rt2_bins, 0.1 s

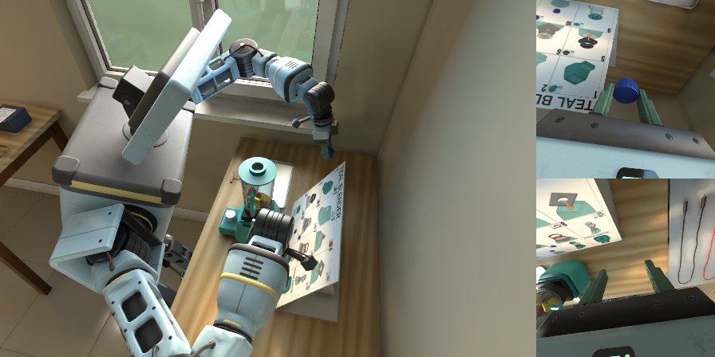R 375 -253 251, 0 0 -100, -24 -97 -1, 66. L 591 187 258, 25 -8 -96, 33 94 1, 40. Base. Camera 337 -618 1005, 4 68 -74, 100 -5 1

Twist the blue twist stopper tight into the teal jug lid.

0 128 128 128 128 128 128 102 117 124 138 128 128 143 195 128 128 128
